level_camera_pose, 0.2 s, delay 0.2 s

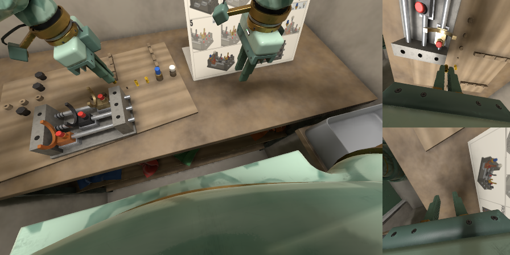R 138 285 295, -1 100 0, -15 0 99, 30. L -229 294 286, 18 98 7, -33 -1 94, 9. Base. Camera 1253, 0 91 41, 100 0 0
R535571324499600500485500599030 L443574322518598507467499594009 B500500500

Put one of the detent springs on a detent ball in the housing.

R534571324499600500485500599030 L443574314524597509467500594000
